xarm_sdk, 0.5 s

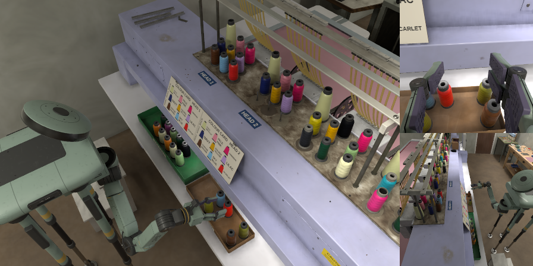R 557 -437 257, 94 -10 -32, -10 -99 0, 64. Base. Camera 184 -1057 1561, 31 59 -75, 85 -53 -7
arm.set_servo_cartesian([557.0, -437.3, 257.4, 179.4, -71.4, -5.4])
arm.set_gripper_position(453)
base.move(0.0, 0.0, 0.0)

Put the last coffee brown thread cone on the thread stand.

arm.set_servo_cartesian([505.3, -496.1, 150.1, 179.3, -71.0, -1.7])
base.move(0.0, -0.1, 0.0)
